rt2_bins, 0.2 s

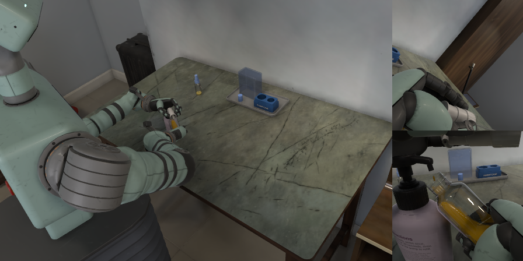R 439 229 46, 22 73 -65, 96 -27 3, 0, tips -6 14 97, 17 29 65, 5 24 60. L 423 191 167, -28 -96 -2, -96 28 0, 14, tips 14 -25 104, 17 -51 105, 4 -53 105. Base. Camera -11 -693 887, 39 66 -64, 79 -60 -14

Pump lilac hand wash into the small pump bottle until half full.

0 128 128 128 128 128 128 249 128 128 128 128 128 128 128 128 128 128 127 125 128 128 128 253 128 127 128 128 128 128 128 129 128 128 128 128
